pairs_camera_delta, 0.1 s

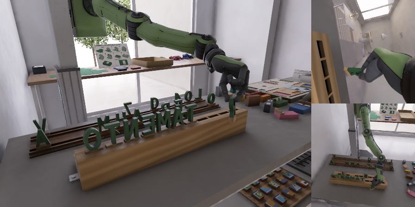R 219 -17 548, -24 89 -39, 84 -1 -54, 2, tips 15 33 124, 16 57 126, 7 44 72, -10 40 64. Base. Camera 321, -3 -95 -32

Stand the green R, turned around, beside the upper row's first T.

position x=-18 y=-6 z=+3 rotation rx=+2.5 ry=+8.3 rz=+3.3 grip=-2 thumb thumb_x=+0 thumb_y=+2 thumb_z=-1 index index_x=+0 index_y=-2 index_z=-1 middle middle_x=+0 middle_y=+0 middle_z=+0 ring ring_x=+0 ring_y=+0 ring_z=+0 | base forward=+0 left=+0 turn_left=+0.0
